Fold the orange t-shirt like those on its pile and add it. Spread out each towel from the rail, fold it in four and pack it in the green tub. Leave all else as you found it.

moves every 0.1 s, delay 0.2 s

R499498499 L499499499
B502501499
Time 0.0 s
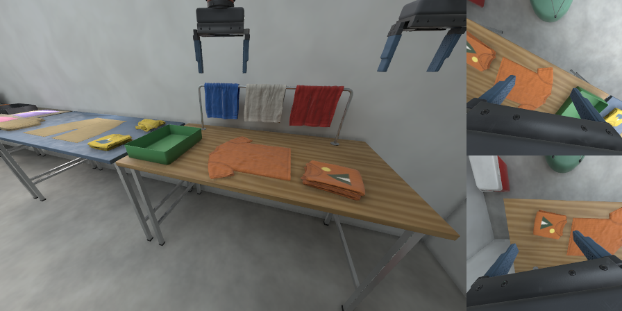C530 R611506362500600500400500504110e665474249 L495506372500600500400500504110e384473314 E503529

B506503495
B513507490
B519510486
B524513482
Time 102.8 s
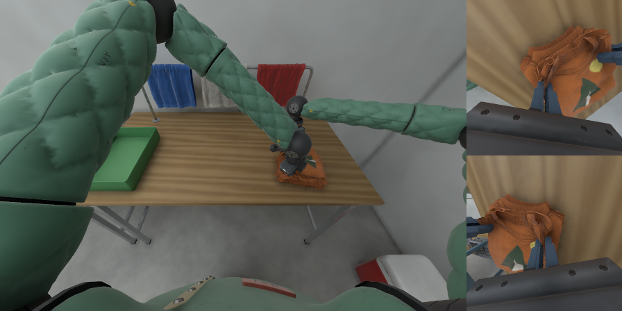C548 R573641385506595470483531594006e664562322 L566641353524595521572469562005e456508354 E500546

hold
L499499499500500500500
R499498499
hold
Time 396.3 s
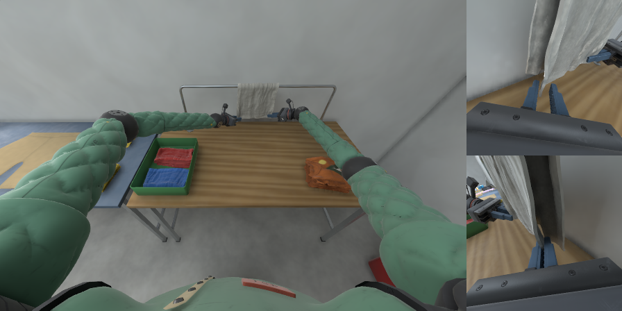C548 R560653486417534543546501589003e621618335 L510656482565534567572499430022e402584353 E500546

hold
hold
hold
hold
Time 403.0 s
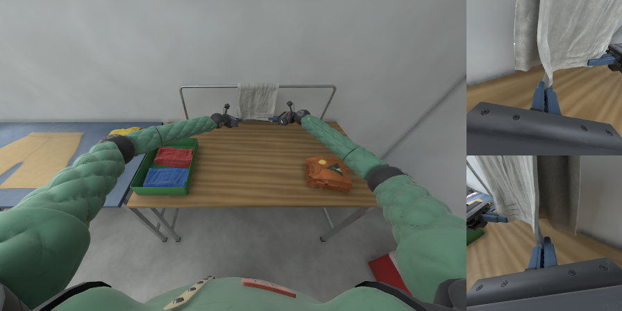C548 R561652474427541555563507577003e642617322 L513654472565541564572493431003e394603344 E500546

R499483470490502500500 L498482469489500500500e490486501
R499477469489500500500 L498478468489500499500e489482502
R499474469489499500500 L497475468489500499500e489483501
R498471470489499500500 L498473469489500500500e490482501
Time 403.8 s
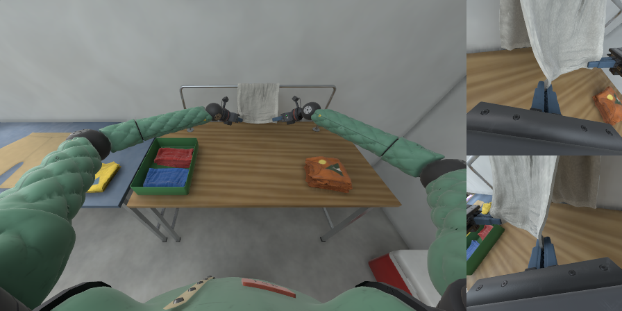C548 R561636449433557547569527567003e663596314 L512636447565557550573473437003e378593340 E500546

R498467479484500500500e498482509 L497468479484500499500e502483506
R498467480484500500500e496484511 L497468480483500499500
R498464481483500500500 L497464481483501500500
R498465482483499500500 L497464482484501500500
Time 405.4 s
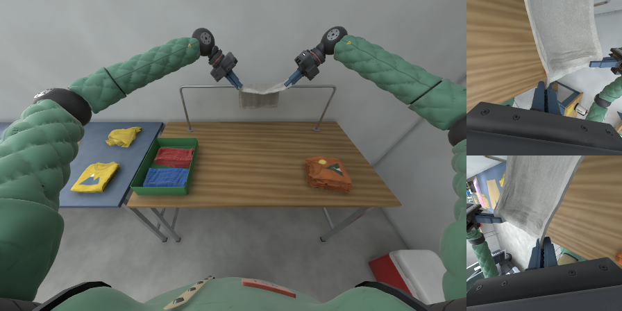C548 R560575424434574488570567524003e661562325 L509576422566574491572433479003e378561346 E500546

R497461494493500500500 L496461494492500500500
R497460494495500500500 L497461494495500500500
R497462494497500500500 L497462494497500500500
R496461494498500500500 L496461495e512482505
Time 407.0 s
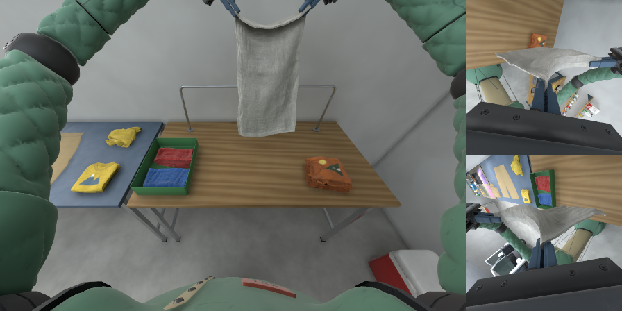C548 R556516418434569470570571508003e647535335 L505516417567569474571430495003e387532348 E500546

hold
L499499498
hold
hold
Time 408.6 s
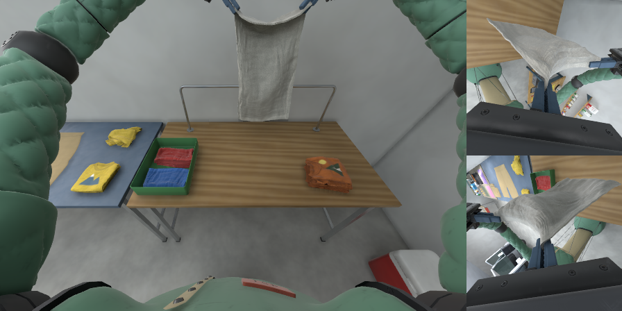C548 R556514418434569470570571508003e647534335 L504515416567569474571430496003e387531348 E500546

hold
hold
hold
hold
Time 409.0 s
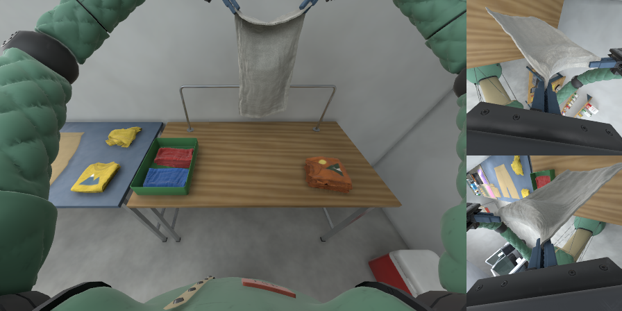C548 R556514418434569470570571508003e647534335 L504515416567569474571430496003e387531348 E500546

hold
hold
hold
hold
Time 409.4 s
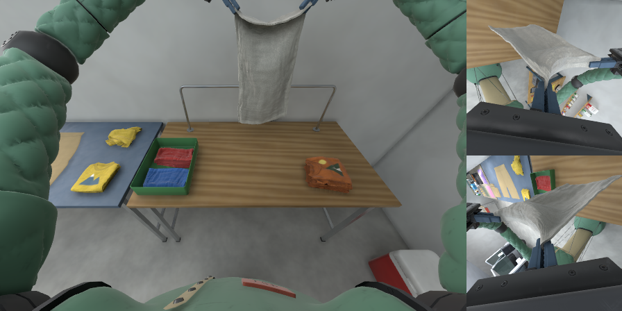C548 R556514418434569470570571508003e647534335 L504515416567569474571430496003e387531348 E500546

hold
hold
hold
hold
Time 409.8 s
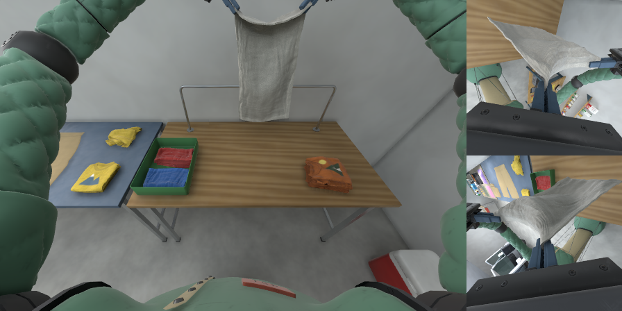C548 R556514418434569470570571508003e647534335 L504515416567569474571430496003e387531348 E500546

hold
hold
hold
hold
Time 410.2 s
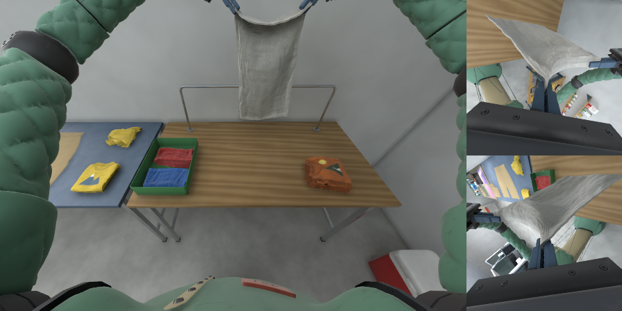C548 R556514418434569470570571508003e647534335 L504515416567569474571430496003e387531348 E500546

hold
hold
hold
hold
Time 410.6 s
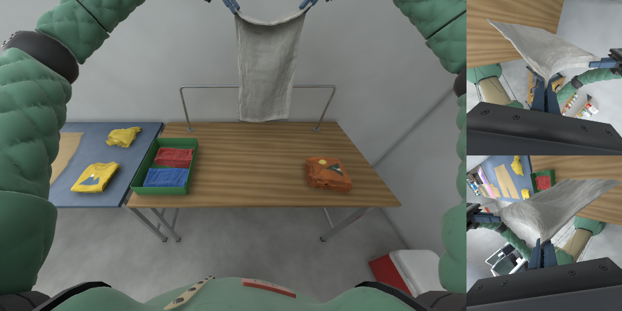C548 R556514418434569470570571508003e647534335 L504515416567569474571430496003e387531348 E500546

R498502503499500500500 L498502503
R497507508 L497507508499500500500
R496512514499500500500 L495512514
R496514518498501499500 L494515518499500499500
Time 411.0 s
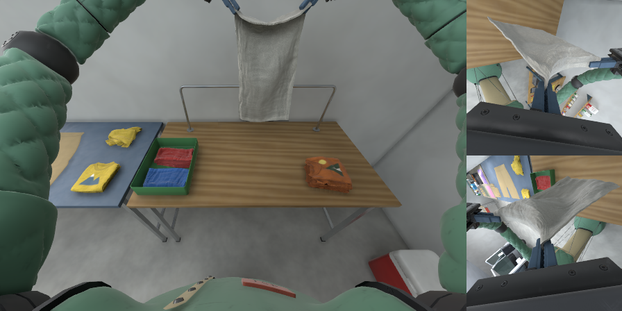C548 R556515419434569470570571508003e646534336 L504515417567569474571430496003e388531349 E500546

R495515518 L495515518498500499500
R495515518499500500500 L495515518
R496514517499500500500 L495514516499500500500
R497515516499500500500 L495515516
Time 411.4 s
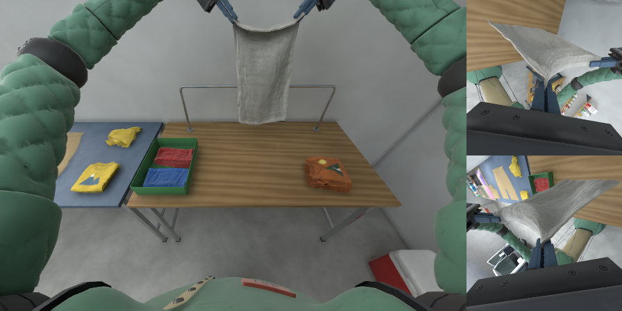C548 R555522427434569469571570506003e642536339 L503522425568568472571429498003e391535350 E500546

R496515516499500500500 L495515517499499500500
R496516517 L495515517499499500500
R496516518499501500500 L495516517499500500500
R495516518 L496517518499500500500
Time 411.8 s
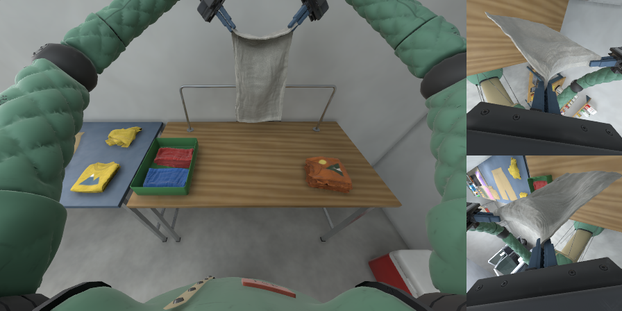C548 R554529435434568467571571505003e636538343 L501529433568568471571429499003e394538352 E500546

R496517518499500500500 L496518519
R496517519 L495518519499499500500
R495517519499500499500 L495517518
R495517518 L495517518
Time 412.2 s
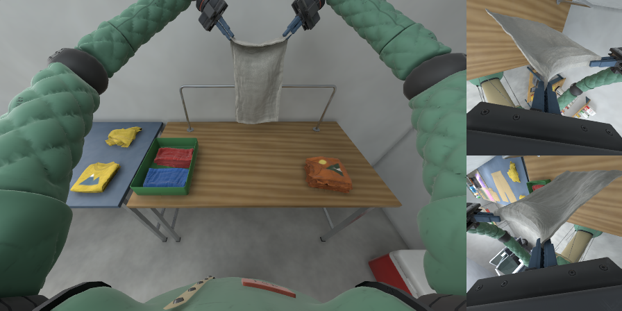C548 R552537443434567466570571504003e629541347 L499537442568567470571429500003e399541354 E500546

R496517517 L495517518500500500500
R496517516500501500500 L497517517499500500500
R496517515499501500500 L497517515
R496517514499500500500 L497518513
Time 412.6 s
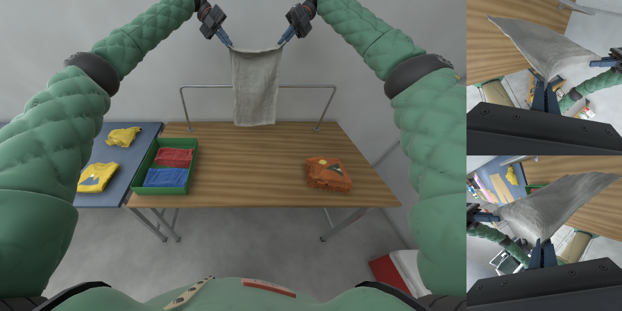C548 R551545452435567465571571503003e620542352 L498546450568567469570429501003e406543356 E500546

R496517511 L496517511499500500500
R497517508 L496516509
R498515506 L497514506
R498514505 L497514505
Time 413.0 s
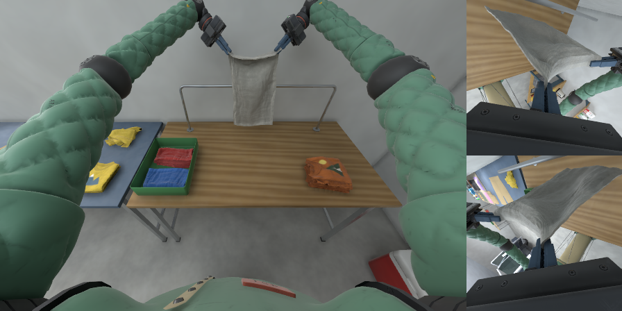C548 R550554459434566464571571502003e612544355 L496554457568566468570429502003e413545358 E500546

R498514504 L497515505
R497514504 L498515504
R497514503 L498515503
R498514502 L498513503
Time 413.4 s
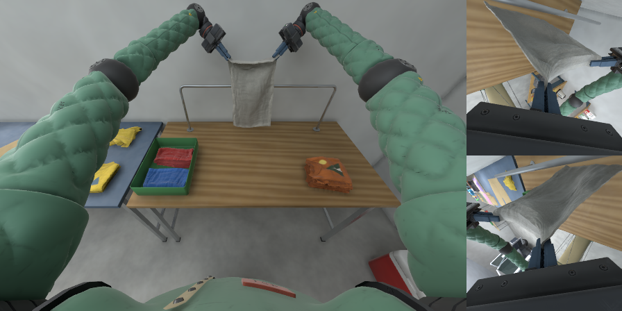C548 R550561463434566464571571502003e608546357 L495561461568566467571429502003e416548359 E500546

R499513500 L498511501
R498510499 L498509499
R498507498 L498507498
R498504497 L498504498
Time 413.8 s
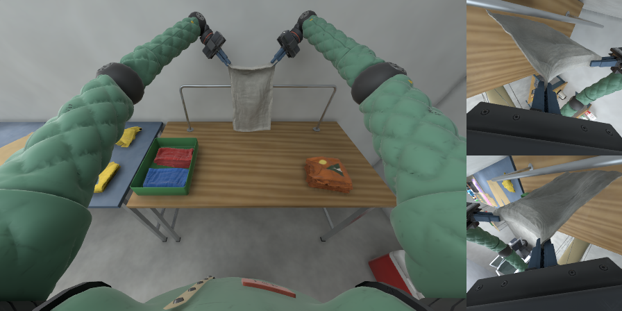C548 R549567465434567464571571502003e605549358 L495568463568566467571429502003e418550359 E500546

hold
R499499496499500500500
hold
hold
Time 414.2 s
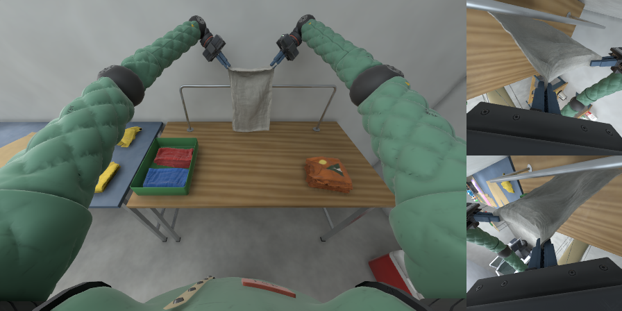C548 R549570465434567464571571502003e605550358 L495570463568566468571429502003e418551359 E500546

hold
hold
hold
hold
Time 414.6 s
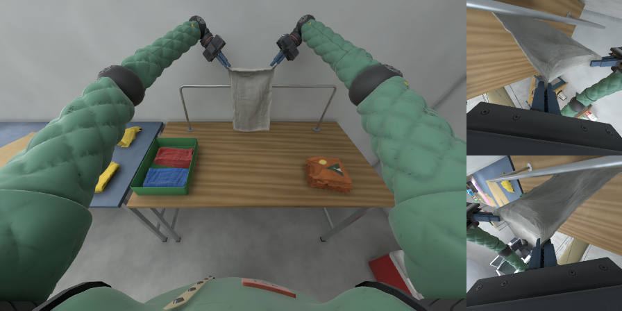C548 R549570465434566464571571502003e604550358 L495570463567566468571429502003e418551359 E500546

hold
hold
R498504494 L499503494
R498509490 L499508491
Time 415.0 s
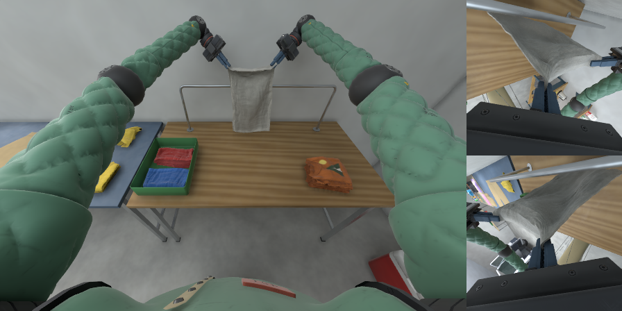C548 R549570465434566464571571502003e604550358 L495570463567566468571429502003e418551360 E500546

R499514487 L499514488
R500516485 L500517484
R499519482 L499519482
R499518481 L499519482
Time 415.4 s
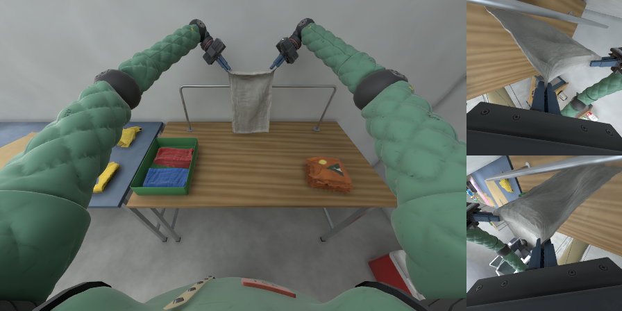C548 R549574463435566464571571502003e610553357 L495574461567566468571429502003e414555359 E500546

R500520480 L498520480
R499520480 L498521479
R499523478e509516495 L499521478e494514497
R499522477 L499522477e492515496
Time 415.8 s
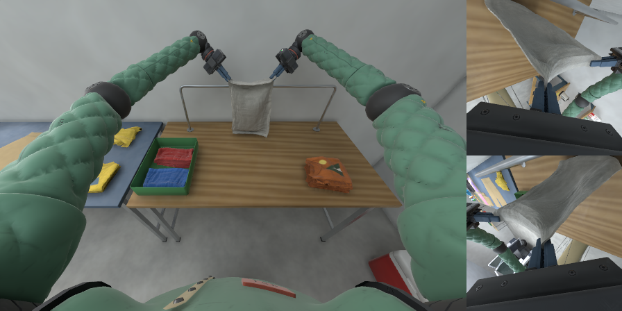C548 R549583455435566464571571502003e621561352 L495583453567566468571429502003e403563356 E500546

R500522475 L499522475
R500523474 L498524474
R500524473 L498525473
R499526471 L499526472
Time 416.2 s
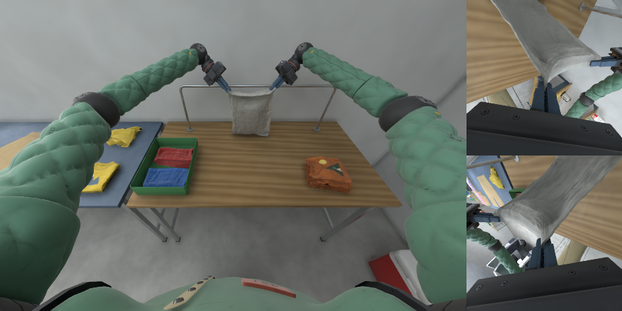C548 R549594446435566464571571502003e632567346 L496594444567566468571429502003e393569352 E500546

R499525472 L499526472
R500525472 L499525471
R500526470 L499526470
R500526470 L498526470
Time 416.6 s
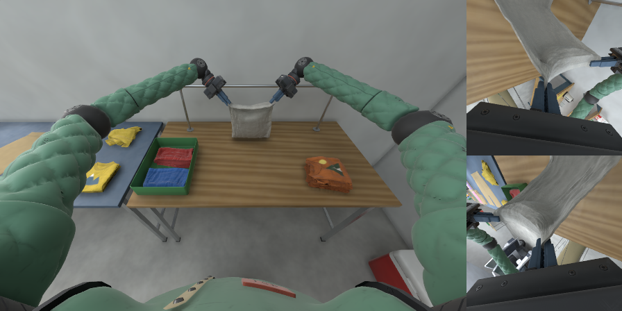C548 R550605434434566464571571502003e642574339 L496606432567566468571429502003e383576347 E500546

R499525471 L499526471
R499526471 L499526471
R500525471 L499526471
R500525471 L498525471
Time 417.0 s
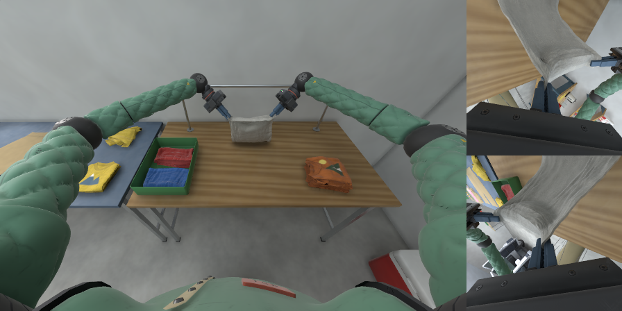C548 R550618422434566464571571502003e651581331 L496618420568566468571429502003e375584341 E500546

R500525472 L499525471
R499525472e506511490 L499525472
R499525473e506510490 L499525473
R499525474 L499525474
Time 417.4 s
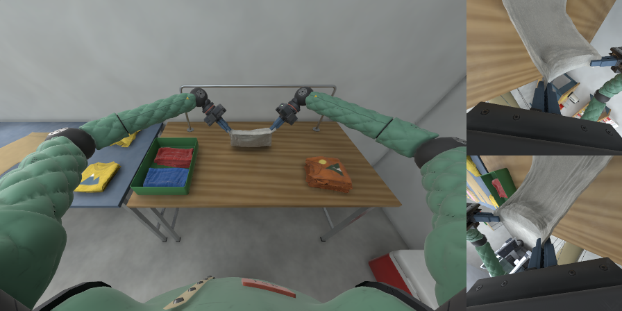C548 R551629410434566464571571502003e658586324 L496630408568566468571429502003e369590335 E500546

R500526473 L499526473
R499525473 L500525474
R500525473 L499525473
R499525473 L499525473
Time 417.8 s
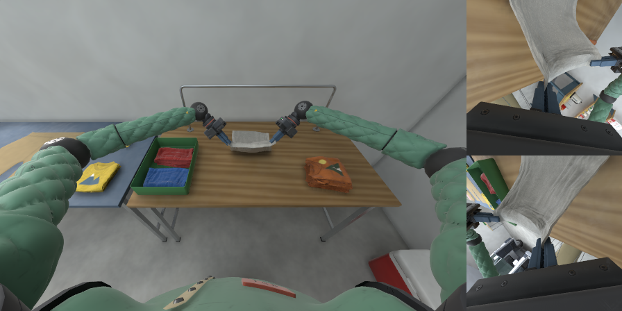C548 R551641398434566464571571502003e663590317 L497641396568566468571429502003e364596330 E500546

R499524474 L499525474
R500523475 L499523474
R499522475 L499522475e498510493
R499521476 L499521476
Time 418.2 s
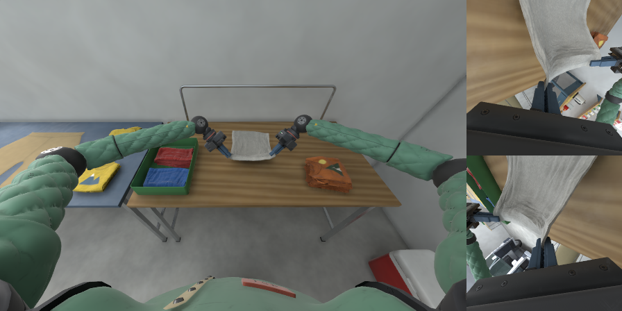C548 R551653387434566464571571502003e667594311 L497653385568566468571429502003e361601325 E500546

R500519477 L500519477
R500518478 L500518477
R499516478 L499517478
R499516478 L499516478
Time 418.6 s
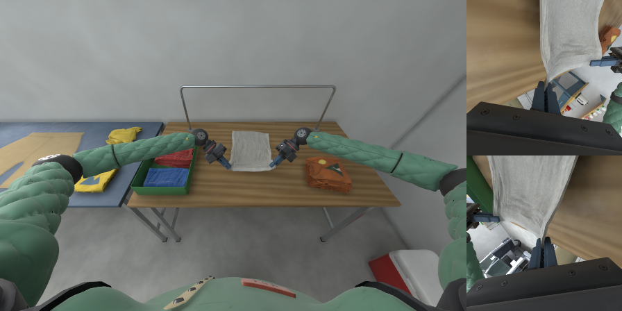C548 R552663377434566464571571502003e670597305 L497663375568566468571429502003e358605321 E500546

R499514479 L499514480
R500513480 L499513479
R500511482e501502497 L499511482
R499510483 L499511484
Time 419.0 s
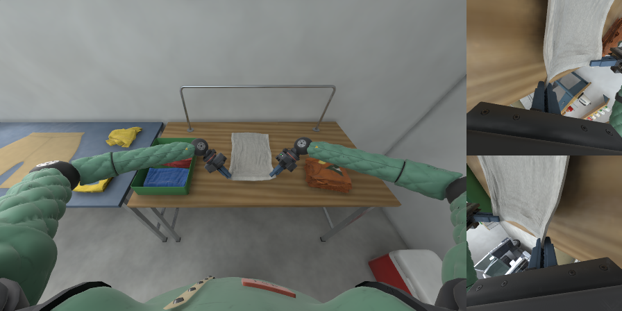C548 R552671368434566464571571502003e673599300 L498671366568566468571429502003e356609317 E500546

R499509486 L500509485
R499508488 L500508487
R500506488 L499506489
R500504489 L498505490
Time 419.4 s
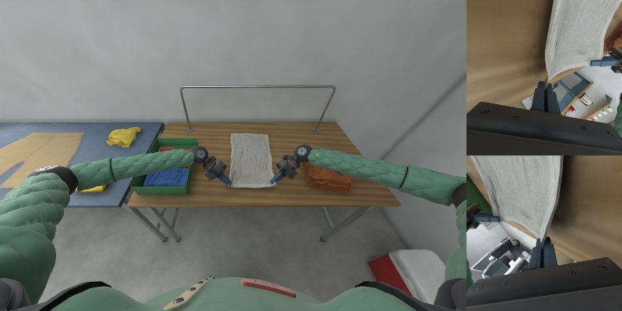C548 R552676361434566464571571502003e674599297 L498676359568566468571429502003e354611314 E500546

R499503489 L499504489
R499503489 L500502489
R499502490 L500501490
R499500492 L499501492
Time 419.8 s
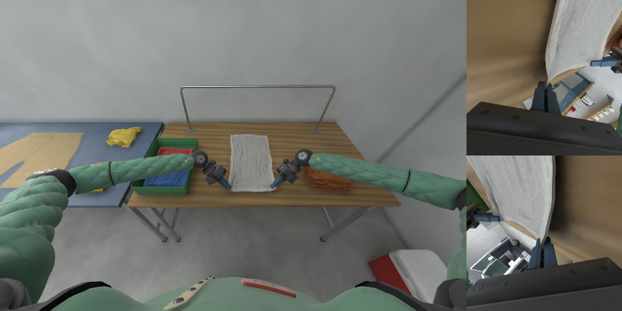C548 R552679356434566464571571502003e676600295 L498679355568566468571429502003e353612312 E500546

R499499494 L499500494
R500499496 L499499495
hold
hold
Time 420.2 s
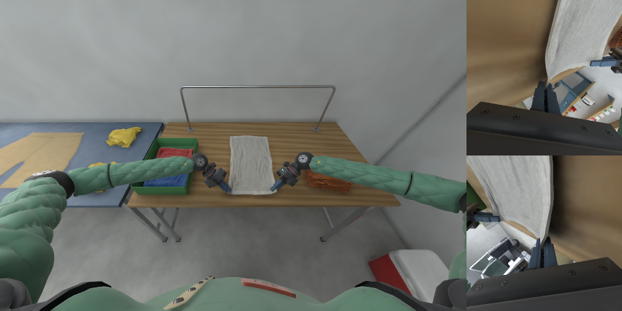C548 R552680353434566464571571502003e676600294 L498680352568566468571429502003e353613311 E500546

R499498499
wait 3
R500499499 L500499499
L500499500
R500499500
hold
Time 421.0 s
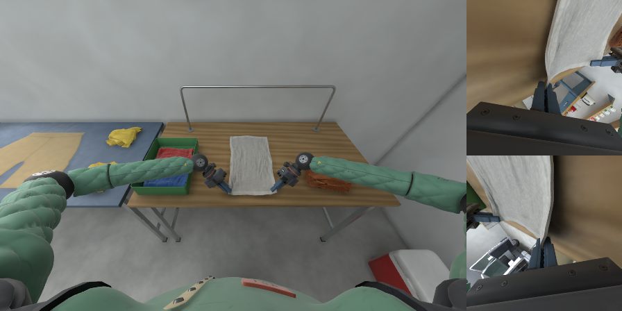C548 R552680353434566464571571502003e677600293 L498680351568566468571429502003e353613311 E500546

hold
hold
R499498499501500500523 L499499499500500500523
hold
R499499499
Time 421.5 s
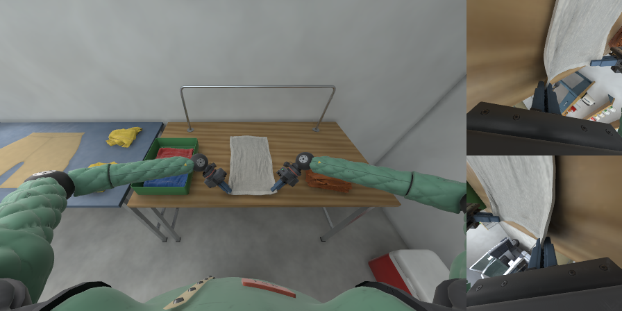C548 R552680353434566464571571502003e677600293 L498680351568566468571429502003e353613311 E500546

hold
hold
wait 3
R501498499 L498498499
R504498499 L495498499
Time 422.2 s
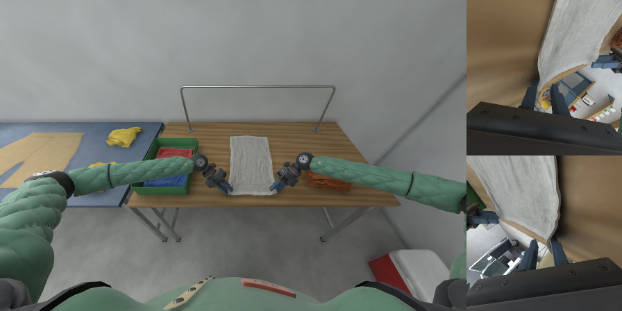C548 R552680353434566464571571502026e677600293 L498680351567566468571429502026e353613311 E500546

R507498500 L491498500
R511497501 L487497500
R514495501 L484495501
R516492502 L481493502
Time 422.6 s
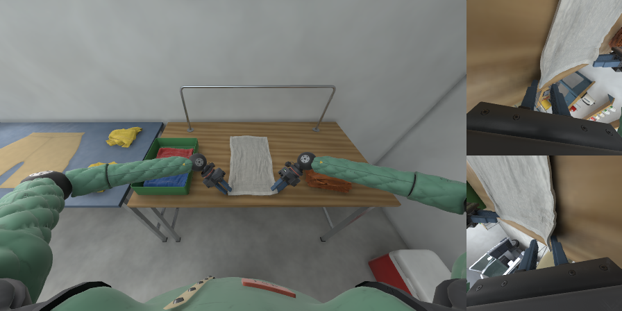C548 R555680354434566464571571502026e677599292 L496680351567566468571429502026e352613310 E500546

R516489504 L482490504e492491497
R516486506 L483486506
R511488504 L488488505501501500500
R505493502
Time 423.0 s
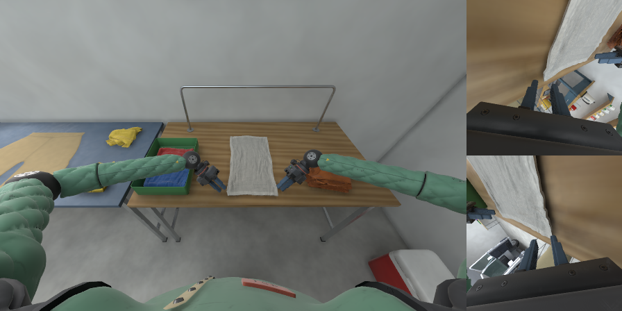C548 R562677355434566464571571502026e680596289 L488677353568566468571429502026e347609307 E500546

L499498499500500500500
hold
hold
R502491508504494498516 L502491509504506502516
R505483518508487496500 L506483519508512503500
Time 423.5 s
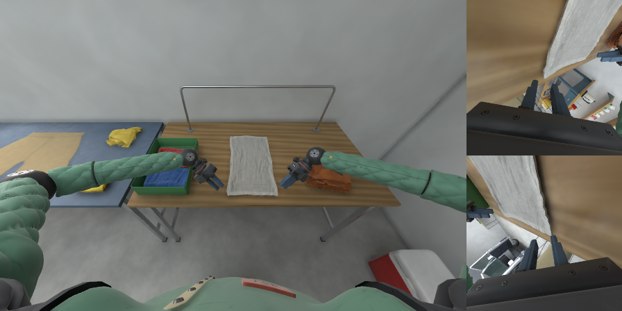C548 R564674357434566464571571502026e681595288 L486675354567567468571429501026e345607306 E500546

R505479527509485496500 L511478528509515504500
R504479532509486496500 L513480532509515504500
R503480536510486496500e482496533 L514481536510515504500
R502483537510485496500e479496536 L514483537510514504500
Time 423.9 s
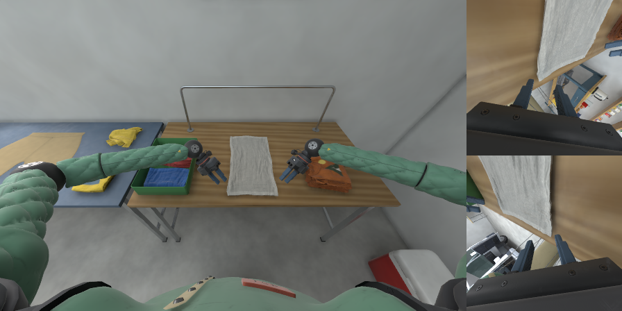C548 R566669364443572461572567519042e679593295 L489669362559572465573433485042e351604315 E500546

R500488537510485496500e477498536 L511488536509514504500
R499493535509485496500 L508494535509514504500
R497497534509486496500 L506497534510514504500
R496498535510486496500 L505498534510515504500
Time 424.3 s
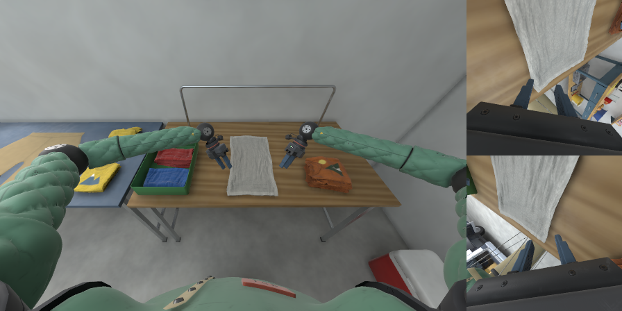C548 R567662380455581461568559544042e671591306 L494663378546581463570441460042e364599329 E500546

R495498535510485496500 L504498535510515504500
R495498536510486496500 L503499535510514504500
R494499535510486496500 L502498535509514504500e533489521
R494498536510486496500 L502498536510514504500
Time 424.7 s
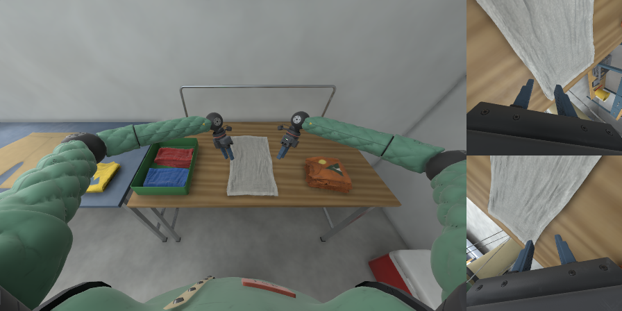C548 R566662396468588464558548566042e662590318 L497662394533588466562453437042e376595339 E500546

R493497537510485496500 L503498536510515504500
R493498535510486496500 L502499535510514504500
R494498535510486496500 L502498535510514504500
R495498535510486496500 L502498535510514504500
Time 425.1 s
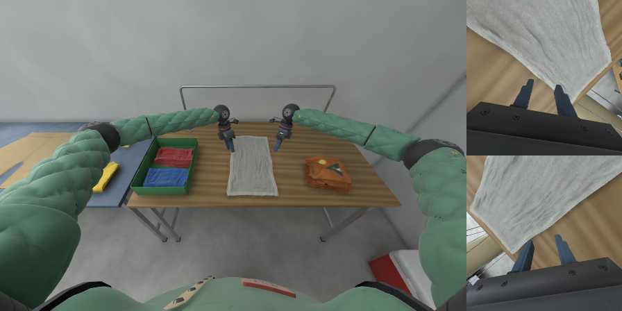C548 R563662412480594472543534583042e651589328 L498662410521594473548466419042e388589346 E500546

R495498533509487496500 L502498534509514503500
R495499532509487496500 L501499534509513503500
R496500530507490497500 L500501533507510503500
R497502530506492498500e470498521 L501503533506508502500
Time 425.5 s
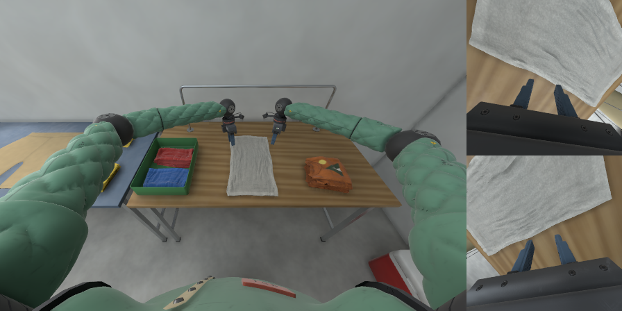C548 R561662428490598482526520595042e641587337 L499662426510598483530480407042e399585352 E500546

R497507530505492498500e468500520 L501507533505507502500
R498509529505493497500e467506518 L500510532505507502500
R497511528506493498500 L501512531505507502500
R497512526505493498500 L500512530505507502500
